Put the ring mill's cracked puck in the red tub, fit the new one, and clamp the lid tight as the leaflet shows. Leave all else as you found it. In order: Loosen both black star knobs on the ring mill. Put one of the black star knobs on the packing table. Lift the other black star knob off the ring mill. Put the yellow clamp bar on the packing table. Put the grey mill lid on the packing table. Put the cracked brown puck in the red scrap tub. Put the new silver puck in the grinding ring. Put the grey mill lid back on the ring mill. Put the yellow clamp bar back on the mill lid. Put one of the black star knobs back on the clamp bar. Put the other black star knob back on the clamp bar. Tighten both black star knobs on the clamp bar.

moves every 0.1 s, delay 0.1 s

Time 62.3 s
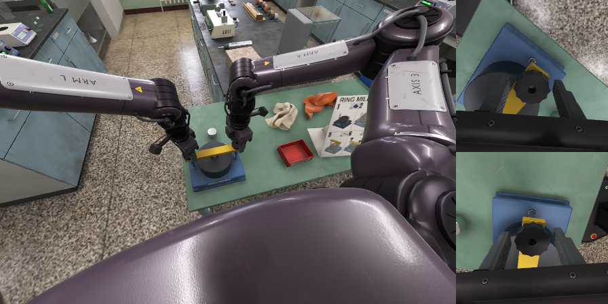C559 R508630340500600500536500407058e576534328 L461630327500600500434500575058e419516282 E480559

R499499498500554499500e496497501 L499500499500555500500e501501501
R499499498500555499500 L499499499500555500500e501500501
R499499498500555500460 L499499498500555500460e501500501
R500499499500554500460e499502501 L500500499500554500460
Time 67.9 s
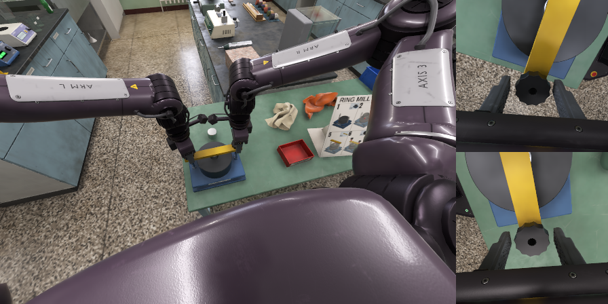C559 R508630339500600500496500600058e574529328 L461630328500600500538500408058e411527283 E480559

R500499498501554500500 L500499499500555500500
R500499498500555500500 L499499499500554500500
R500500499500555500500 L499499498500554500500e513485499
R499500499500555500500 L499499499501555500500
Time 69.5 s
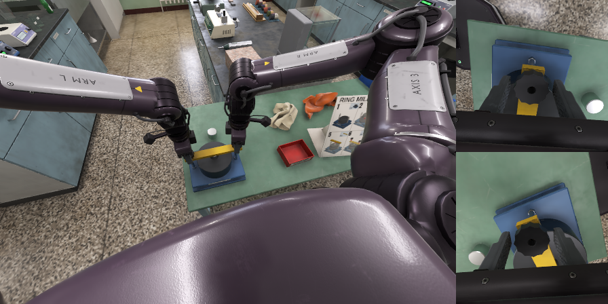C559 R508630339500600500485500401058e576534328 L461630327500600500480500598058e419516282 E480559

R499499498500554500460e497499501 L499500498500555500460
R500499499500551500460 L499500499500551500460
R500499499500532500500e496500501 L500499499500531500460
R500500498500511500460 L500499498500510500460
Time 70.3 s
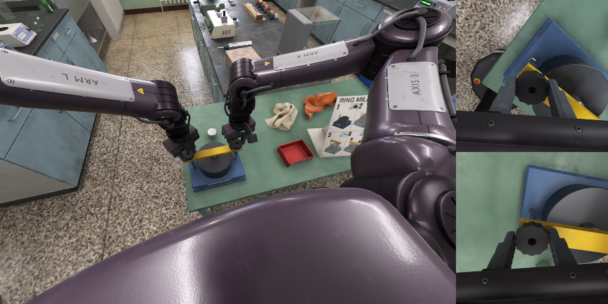C559 R508630339500600500413500452044e577535328 L461631327500600500565500576042e422513281 E480559

hold
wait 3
R500500498500476500500 L500499499500476500500
R500500498500453500500e494494500 L500499499500453499500
R500500498500446500500 L500499499500446499500
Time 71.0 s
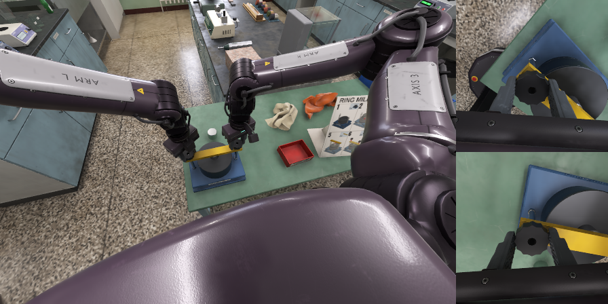C559 R508630339500600500420500440044e576534328 L461631327500600500554500584042e421514282 E480559

R500500498500445500500 L500499499500446500500
R500500498500445500500e493491500 L500499499500445500500
R500500498500445500500 L500499499500445499500
R500500498500445500500 L500499499500446499500
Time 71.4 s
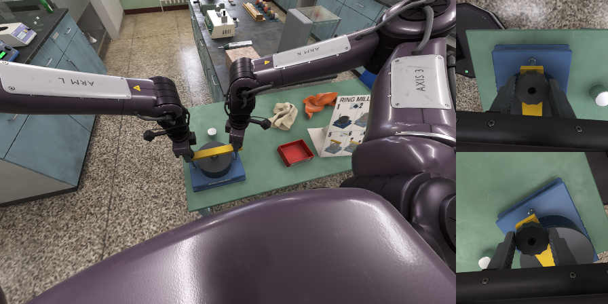C559 R508630339500600500490500400044e575530328 L461630327500600500474500597042e415521282 E480559

R500500498500445500500e493492500 L500499499500446500500
R500500498500445500500 L500499499500445500500
R500500498500445500500 L500499499501445500500
R500500498500446500500e497499501 L500499499501446500500e494513500
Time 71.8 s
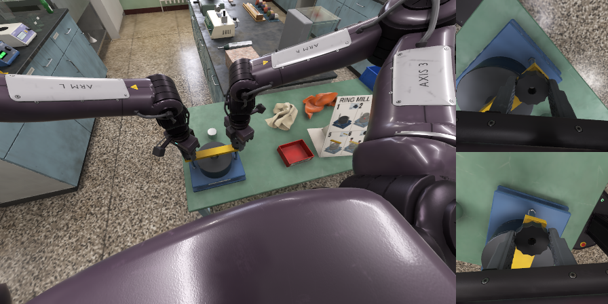C559 R508630339500600500568500426044e573527327 L461630327500600500411500546042e411528283 E480559

R500500498500445500500 L500499499500445500500
R500500498500445500500 L500499499500445500500
R500500498500445500500e499504501 L500499499501446500500e498504501
R500500498500446500500 L500499499500446500500e500499500
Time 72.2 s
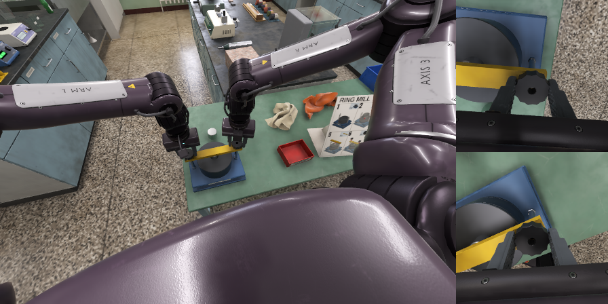C559 R508630339500600500600500500044e573525327 L461630327500600500406500465042e408534283 E480559

R500500498500446500500 L500499499500445500500e501498500
R500500498500445500500e499503501 L500499499501445500500e500501501
R500500498500445500500 L499499499500446500500e502499501
R500500498500445500500e499502501 L499499499500445500500
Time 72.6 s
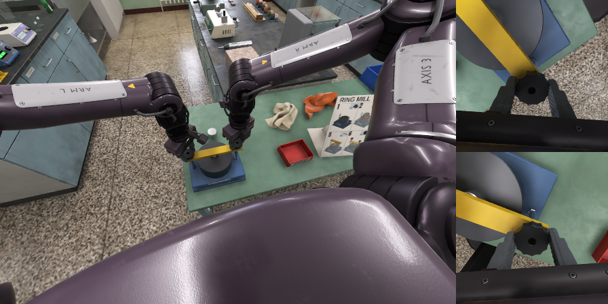C559 R508630339500600500567500574044e573525327 L461630327500600500463500407042e408533283 E480559

R500500498500445500500e500504501 L499499499500445500500e501500501
R500500498500446500500 L499499499500446500500e502499501
R500500498500445500500e498501501 L499499499500445500500e502498501
R500500498500445500500 L499499499500445500500e501502501
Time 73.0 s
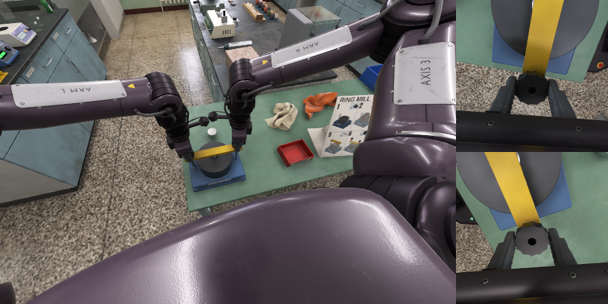C559 R508630339500600500490500600044e573525327 L461630327500600500544500410042e408533283 E480559

R500500498500446500514e497499501 L499499498500446500516e502499500
R500500498500445500500 L500499498500445500500
R500500498500449500500 L500499498500449500500e499507501
R500500498500469500500 L500499498500469500500
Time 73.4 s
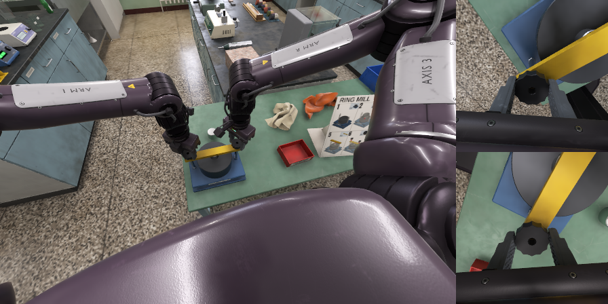C559 R508630339500600500420500559044e572524327 L461630327500600500596500472042e407534283 E480559

R500500499500489500500 L500499499500490500500
hold
L499500499500500500500
L499500498
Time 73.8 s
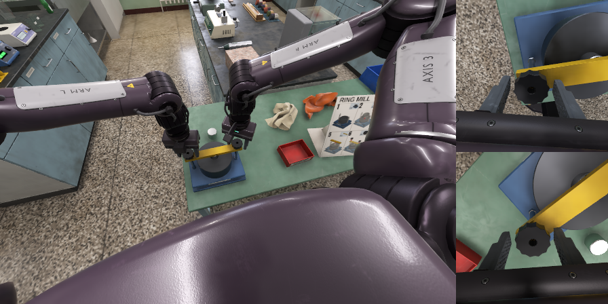C559 R509630339500600500406500534058e572523327 L461630327500600500600500500058e407535283 E480559

hold
hold
hold
R499499499500524500500 L500499499500523500500
R499499499500547500500 L500499499500546500500
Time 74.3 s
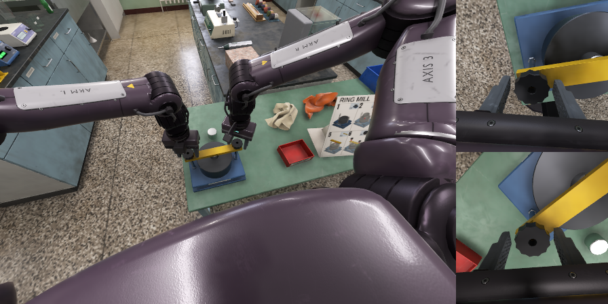C559 R508630339500600500408500539058e572523327 L461630327500600500600500495058e407535283 E480559

R500499498500554500500e502508502 L500499499500554500500e506487500
R500499498500554500500 L500499498500555500500
R500499499500554500500 L500499498500555500500e508485500
R500499499500555500500 L499500498500554500500
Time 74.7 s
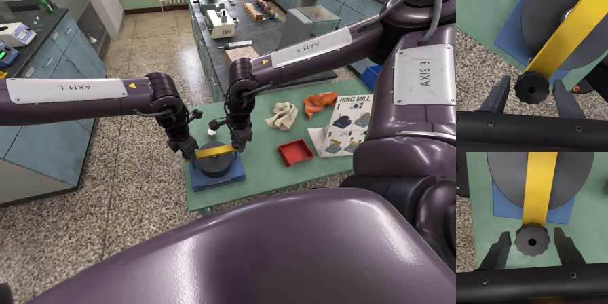C559 R508629339500600500466500594058e573526327 L461629327500600500565500424058e409530283 E480559

R500499499500555500500 L499499499501554500500
R499499499500554500500 L500499499501555500500e509485499
R499499499500554499500 L500499499500554500500
R500499498500555499500e499506502 L499499499500554500500
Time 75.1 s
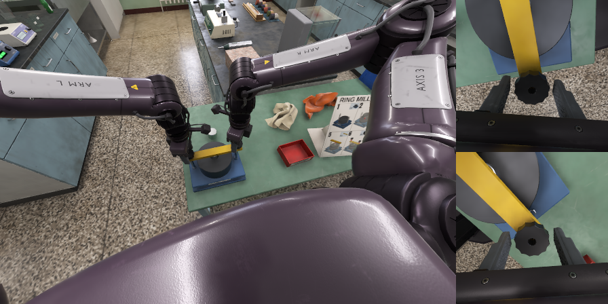C559 R508629339500600500546500589058e575531328 L461630327500600500487500401058e413523282 E480559

R500500498501555500500 L499500498500555500500
R499499499501554500500 L499499498500554500500e513486499
R499499499500554500500 L500499498500554500500e508492500
R499499499500554500500e497498501 L500499499501554500500
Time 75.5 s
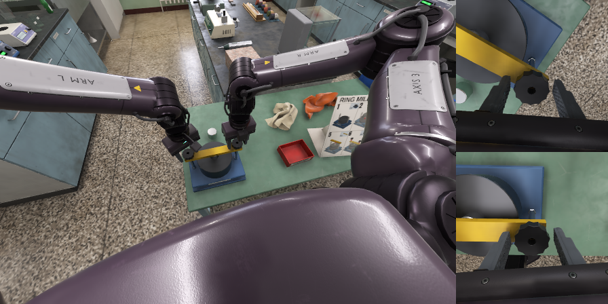C559 R508629339500600500597500525058e576534328 L461630327500600500418500443058e418517282 E480559

R500500498500554500500e496496501 L500500499500554500500e502500501
R499499498500555500500 L499499499500555500500e499504501
R499499498500555500500e499504501 L499500499500555499500e499503501
R500499499500554500500e496497501 L499499499500554500500e499501500
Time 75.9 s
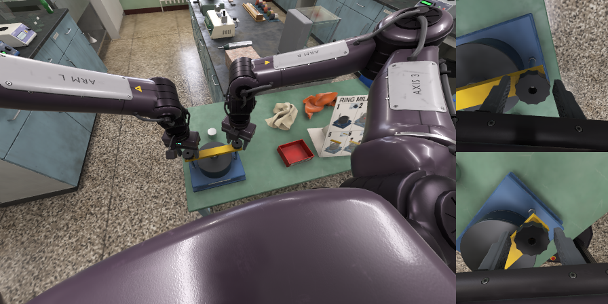C559 R508629339500600500583500445058e576534328 L461630327500600500403500523058e419515282 E480559

R500499499500554500500 L500499499501554500500e500502501
R499499499500555500500 L500500498500555500500e501501501
R499499498500555500500e496498501 L499499498500555500500e501501501
R500499498500554500500 L499499499500554500500e500502501
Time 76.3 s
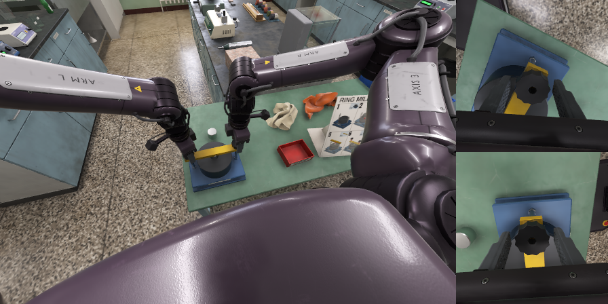C559 R508629339500600500515500401058e577535328 L461630327500600500451500587058e419516282 E480559

R499499499500554500500e498502501 L499499499500554500500e502500501
R499499499500555500460e497502501 L500500498500554500460e503501502
R500499499500555500460 L500500499500555500460
R500499498500550500460e499504501 L500500499500551500460
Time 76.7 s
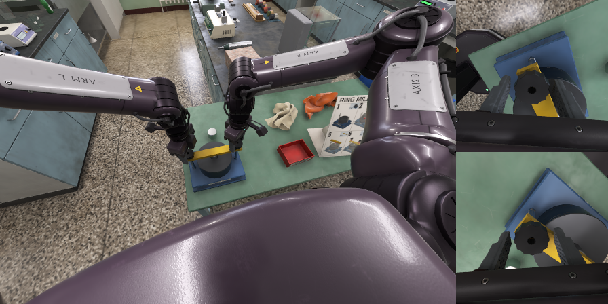C559 R508629340500600501437500422058e576534328 L461630327500600500532500595058e419515282 E480559

R500499498500531500500 L499499499501531500500
R499499499500511500500 L499499498500511500460
R499499499500502500460 L499499499500501500490
R499499499500500500490 L500499499501499499490
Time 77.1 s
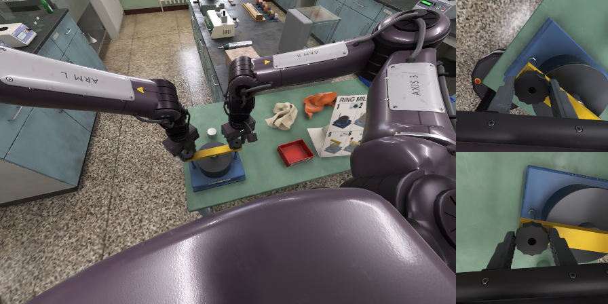C559 R508629340500600500412500452045e576535329 L461630327500600500566500576045e422512281 E480559

R499499499500499500490 L500499499500500499490
R499499499500499500490 L500499499500500500500
hold
hold
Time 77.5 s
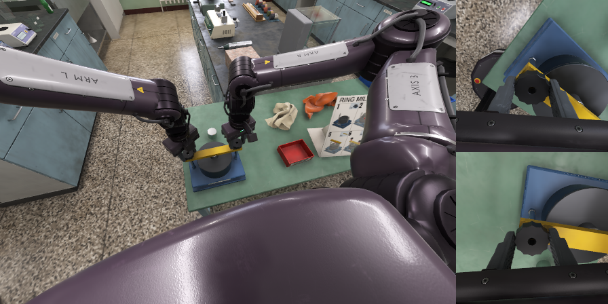C559 R508629339500600500413500451045e576535329 L461630327500600500565500576045e422512281 E480559

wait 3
R499499499500477500500 L500499499500477499500
R499499499500454500500 L500499499500454499500
R499499499500446500500e495492500 L500499499500445500500
R499499498500446500500 L500499499501445500500
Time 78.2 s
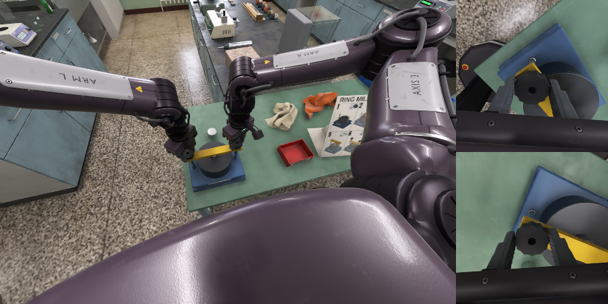C559 R508629340500600500434500425045e576535329 L461630327500600500536500593045e419515282 E480559

R499499498500445500500 L500499499501446500500
R499499498500445500500e494491500 L500499499500446500500
R499499498500445500500 L500499499501445500500
R499499498500445500500 L500499499501445500500
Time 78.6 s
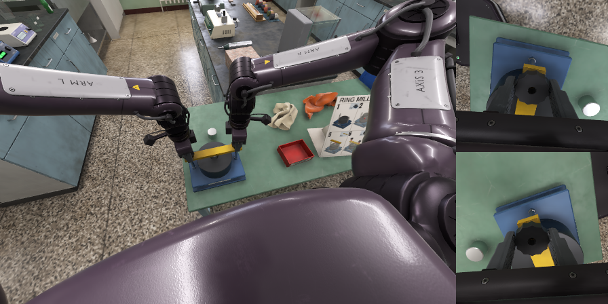C559 R508629339500600500511500401045e575531328 L461630327500600500455500589045e414522283 E480559

R499499498500445500500e493490499 L500499499500445500500
R499499498500445500500 L500499499500445500500
R499499498500446500500 L500499499501446500500
R499499498500446500500 L500499499501446500500e495513501
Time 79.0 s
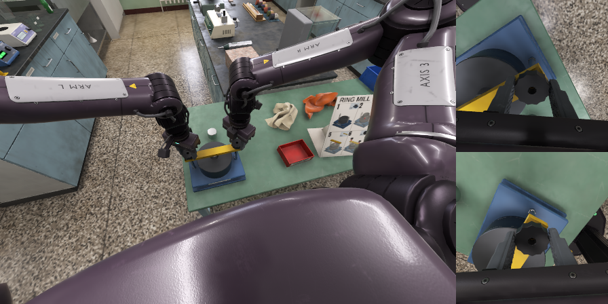C559 R508629340500600500581500442045e574527327 L461630327500600500403500526045e410529283 E480559

R499499498500445500500e496499501 L500499499500445500500
R499499498500445500500 L500499499500445500500e500504501
R499499498500446500500 L500499499500446500500e501501501
R499499498500445500500e498503502 L500499499500446500500e502499501
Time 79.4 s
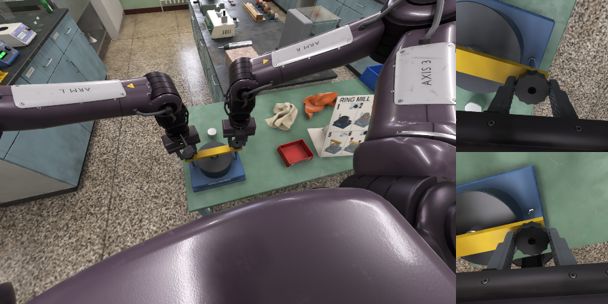C559 R508629339500600500598500521045e573525327 L461630327500600500416500446045e408533283 E480559

R499499498500445500500 L500499499500445500500e501501501
R499499498500446500500e497500501 L500499499500445500500e502499501
R499499498500445500500e499503501 L500499499500446500500
R499499498500445500500 L500499499500446500500e502499501
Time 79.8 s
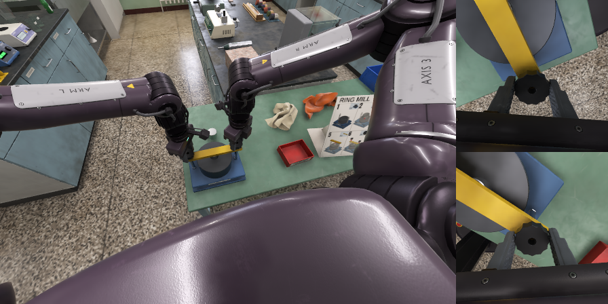C559 R508629339500600500550500586045e573525327 L461630327500600500483500401045e408533283 E480559

R499499498500446500500e497499501 L500499499500445500500e502499501
R499499498500445500500e500504502 L500499499500445500500e502498501
R499499498500445500500 L500499499500445500500e501501501
R499499498500446500513 L500499499500446500513e501498500
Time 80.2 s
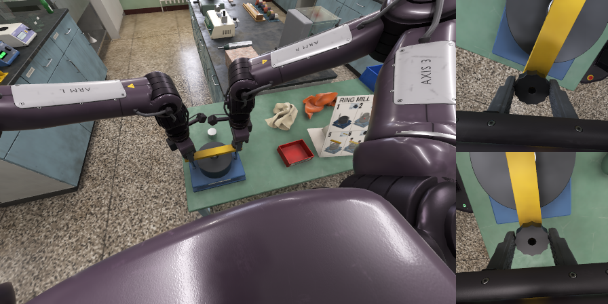C559 R508629339500600500469500595045e573525327 L461630327500600500562500421045e408533283 E480559

R499499498500446500500 L500499499500446499500
R499499499500449500500 L500499499500449500500e498508501
R500499499500468500500 L500499499500468500500
hold
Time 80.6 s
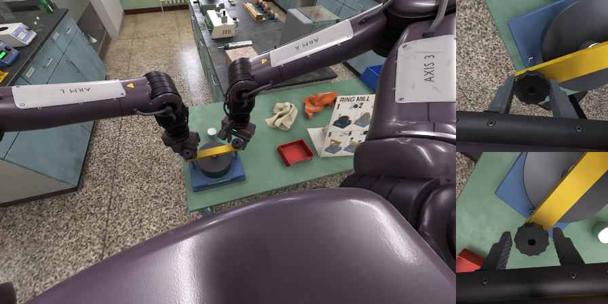C559 R508629339500600500410500544058e571522326 L461630327500600500600500490045e407534283 E480559

hold
hold
R500499499500500500500 L499499498
hold
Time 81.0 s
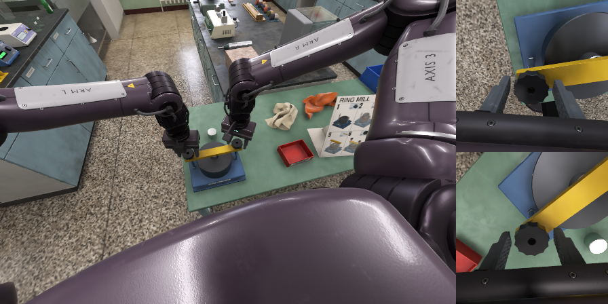C559 R508629339500600500406500535058e571521326 L461630327500600500600500500058e407535283 E480559

hold
hold
R499500498500523500500 L500499499500523500500
R499500498500546500500 L500499499500546500500
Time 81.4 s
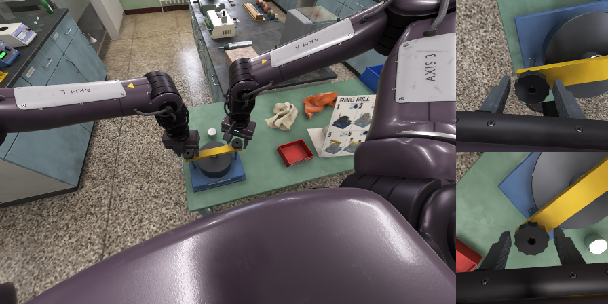C559 R508629339500600500406500535058e571521326 L461630327500600500600500500058e407535283 E480559

R500499499500554500500 L500500499500553500500e506486500
R500499499500555500500 L500500498500554500500
R500500499500554500500e501508502 L500499498500555500500
R500500498500554500500 L500499498500555500500
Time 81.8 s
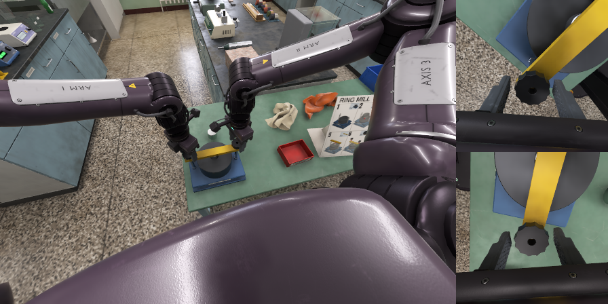C559 R508629339500600500456500590058e573526327 L461630327500600500573500431058e409530283 E480559

R499499499500555500500 L499499499500554500500e508485499
R500499499500555499500 L499499499500554500500
R500499499500554499500 L500499499500554500500e510485499
R499499498501554500500 L500499499501554500500
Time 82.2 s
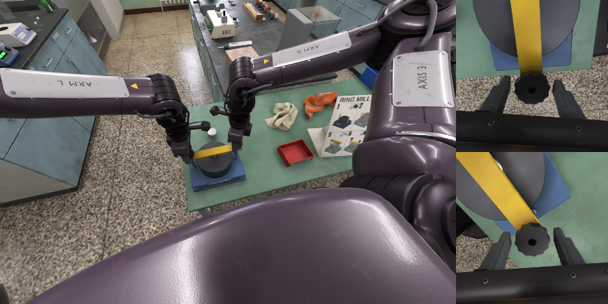C559 R508629339500600500537500593058e575530328 L461629327500600500498500400058e413523283 E480559

R499499498501554500500e501507502 L499499498501554500500e511485498
R500500498500554500500 L499499498500555500500
R500499499500555500500 L499499499500555500500e509492500
R500500499500555500500 L499500499500554500500e504498501
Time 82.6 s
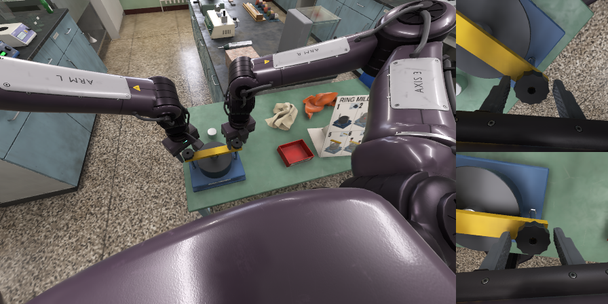C559 R508629339500600500593500536058e576533328 L461629327500600500424500435058e418516282 E480559

R499499499500554500500e496497501 L500500499500554500500e501501501
R499499499500554500500 L499500499500554500500e500502501
R499499498500554500500 L499499498500554500500e500502501
R500500498500555500500e497499501 L499499498500554500500e500502501
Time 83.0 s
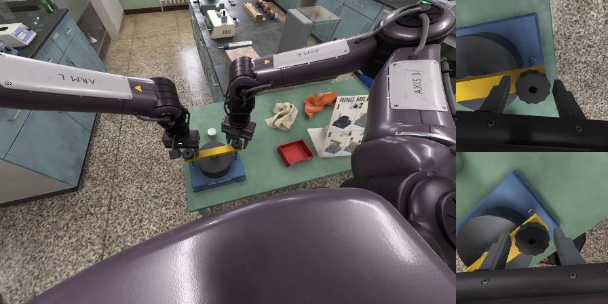C559 R508629339500600500589500455058e576534328 L461630327500600500401500511058e419515282 E480559

R500500499500555499500e495495501 L500499499500555500500e500502501
R499499499500554500500 L500499499500555500500
R499499499500554500500e500506501 L499500499500554500500e501500501
R500499498500555500460e497497501 L500499499500554499460e498503501
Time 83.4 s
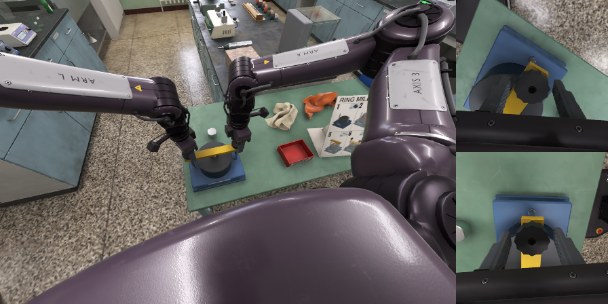C559 R508629339500600500527500404058e576534328 L461629327500600500442500581058e420515282 E480559

R500499498500554500460 L500499499500554499460e499502501
R499499498500550500460 L499499498501551500460e502501501
R499499499500531500500 L500500498501531500500
R500500499500511500460 L500500499500511500460
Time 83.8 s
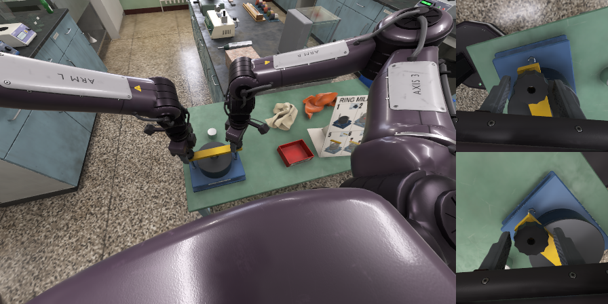C559 R508629339500600500449500414052e577535328 L461630327500600500519500598057e419515282 E480559

R499499498500502500490 L499499499500502500460
R499499498499500500490 L499499499500499500490
R499499498500499500490 L499499499500499500490
L499499499500500500490
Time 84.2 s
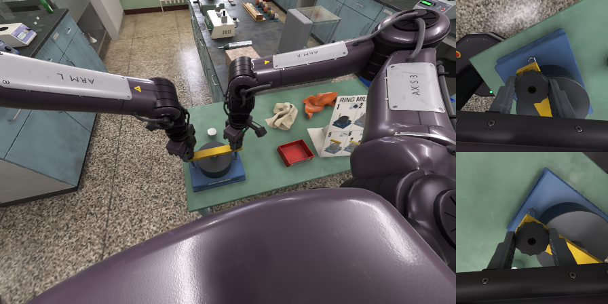C559 R508629340500600500440500420044e576535329 L461630327500600500528500596043e419515281 E480559

R499499498500500500500
hold
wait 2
R499499498500477500500e497494500 L499499499500476500500
R499499498500454500500 L499499499500453500500
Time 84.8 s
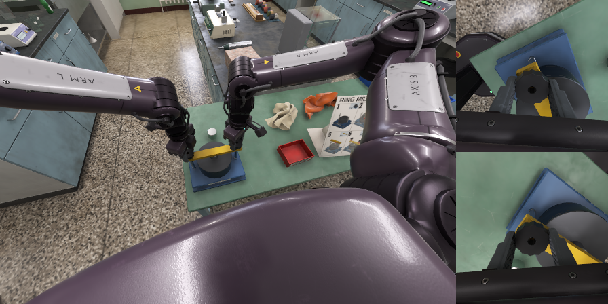C559 R508629339500600500444500417044e576535329 L461630327500600500523500597043e419514281 E480559

R499499498500446500500 L499499499500446500500
R500499498500446500500e497491499 L499499499500446500500
R500499498500445500500 L499498499500446500500
R500498498500445500500 L499498499500446500500
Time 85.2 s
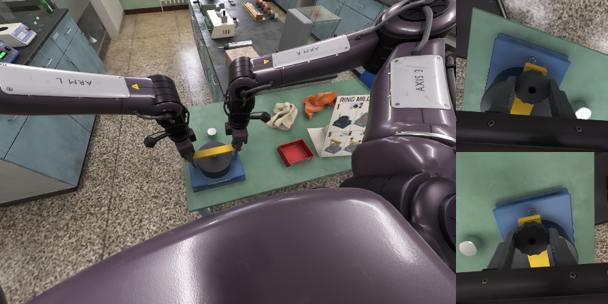C559 R508629339500600500522500403044e575531328 L461629327500600500445500584043e414521282 E480559

R500498499500446500500e495492500 L500498499500445500500e493512501
R499498499500446500500 L500498499501446500500
R499498499500445500500 L500498499501446500500
R499498499500445500500e493490499 L500498499500445500500
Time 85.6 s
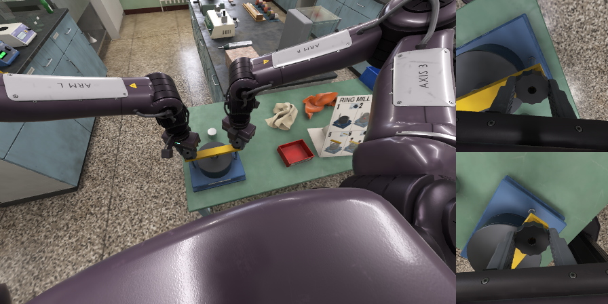C559 R508629339500600500587500451044e574528328 L461629327500600500401500516043e411527283 E480559

R499498499500446500500 L500498499500445499500
R499498499500446500500e497498501 L500497499500446499500e497510500
R499497499500446500500 L500497499500446500500e499501500
R499497499500445500500 L500497499500445500500e500500500
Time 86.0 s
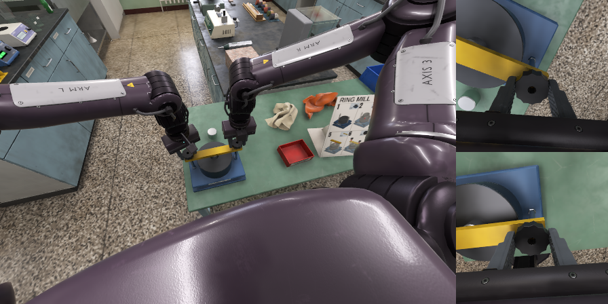C559 R508629339500600500595500531044e573525327 L461629327500600500422500437042e408533283 E480559

R499497499500445500500e498502501 L500497499500446500500e502498501
R498497499500445500500 L500497499500446500500e502499501
R498497499500446500500e497500501 L500497499500446500500e502498501
R498497499500446500500e500505502 L500497499500445500500
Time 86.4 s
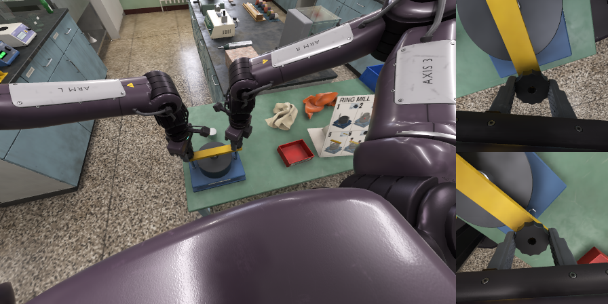C559 R508629339500600500540500591044e572524327 L461629327500600500494500400042e408533283 E480559

R498497499500445500500 L500497499500445500500e501501501
R498497498500445500500 L500496499500445500500e500499500
R498496498500446500500e499501501 L500496499500446500500e502497500
R498496498500446500500 L500496499501446500500e502500501
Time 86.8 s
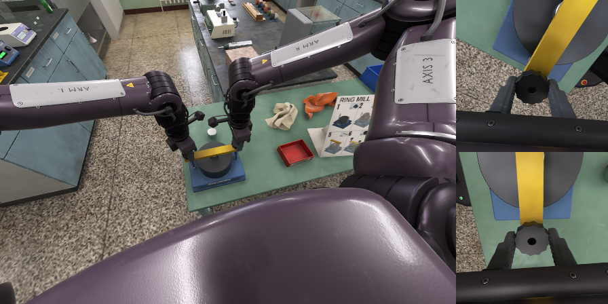C559 R508629339500600500460500592044e572524327 L461629327500600500570500428042e407533283 E480559

R499497498500445501500 L500498499501446500500e502499501
R499498498500449500500 L500499499500449499500e501501501
R499499498500469500500 L500500499500468499500
R499499498499489500500 L499500499
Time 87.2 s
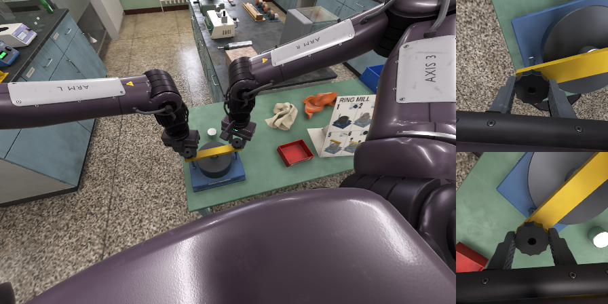C559 R508628340500600501408500538044e572522326 L461628327500600500600500497042e408532283 E480559

hold
hold
R499486498500502500500 L499487498
R501473498500505500500 L497474497502502500500
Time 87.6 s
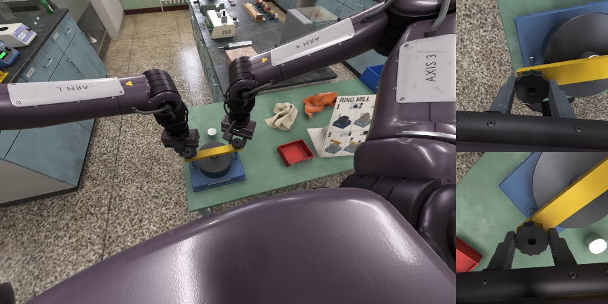C559 R508628339500600500406500535044e571522326 L461628327500600500600500500042e407533283 E480559

R508469498500517500500 L491471493505507501500
R514475498500529500500 L485476489507512502500
R517487499500535500500 L481485489508514503500
R518498500500538499500 L480494489509515503500e481491480
